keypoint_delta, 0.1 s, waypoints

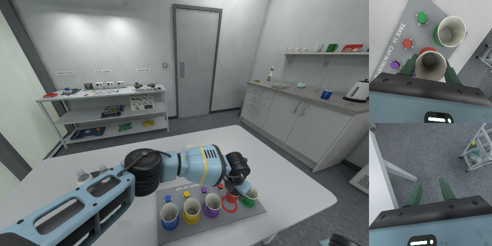R 505 589 103, 57 82 5, 10 -1 -100, 44. L 224 542 333, 21 97 15, 57 1 -82, 62. Base. Camera 648, 0 49 87, 100 0 0

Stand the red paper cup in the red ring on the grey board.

R501500500499500500499500500 L502504499497499504502500496 B500499500
